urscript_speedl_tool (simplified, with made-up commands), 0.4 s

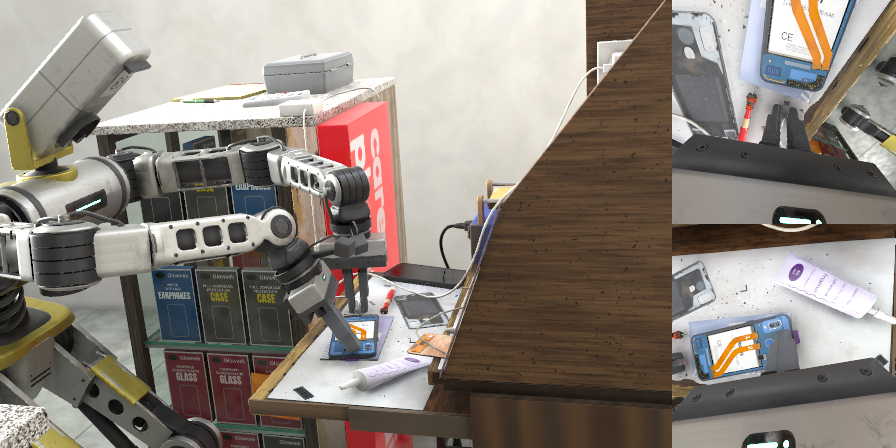R -23 498 1149, 49 87 -4, -9 1 -100, 0. L -8 509 1331, 0 100 0, -99 0 10, 10. Camera 523, -2 26 96, 100 9 0

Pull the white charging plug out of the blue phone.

right: speedl(in_tool([0.000, 0.002, 0.001, 0.00, 0.00, 0.00]), a=5)
right: rq_move(254)
left: speedl(in_tool([-0.021, 0.000, -0.002, 0.00, 0.00, 0.00]), a=5)
left: rq_move(255)
